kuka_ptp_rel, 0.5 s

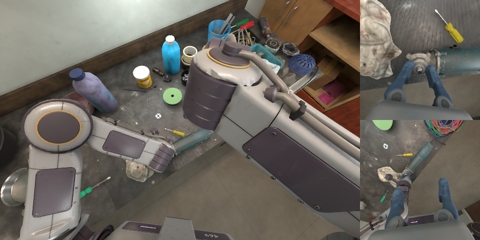R joints 152 -3 54 80 67 -67 -14, 366 -39 355, 0 0 -100, 0 -100 0, 72. L joints 119 4 54 125 54 2 39, 298 80 80, 18 5 -98, 26 -97 0, 25. Torso joints 476. Base. Camera 216 6 690, 36 4 -93, 11 -99 0

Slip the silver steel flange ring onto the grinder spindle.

L: GRIP(35.2)
